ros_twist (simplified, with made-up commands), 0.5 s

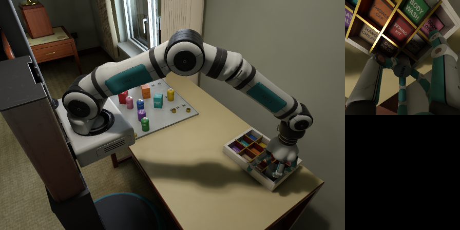R 580 -420 82, -1 0 -100, -20 -98 0, 36, tips 0 -26 146, 90 -29 145, 15 21 146, -16 21 146, -90 -29 145. Base. Camera -45 -661 799, 43 64 -64, 83 -55 0

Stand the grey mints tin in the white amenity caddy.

twist: {linear: {x: 0.000, y: -0.002, z: -0.023}, angular: {x: 0.00, y: 0.00, z: 0.00}}
gripper: {position: 0.021}
thumb: {thumb_x: 0.000, thumb_y: 0.000, thumb_z: 0.000}
index: {index_x: 0.000, index_y: 0.000, index_z: 0.000}
middle: {middle_x: 0.000, middle_y: 0.000, middle_z: 0.000}
ring: {ring_x: 0.000, ring_y: 0.000, ring_z: 0.000}
little: {little_x: 0.000, little_y: 0.000, little_z: 0.000}
cmd_vel: {linear: {x: 0.000, y: 0.000}, angular: {z: 0.000}}
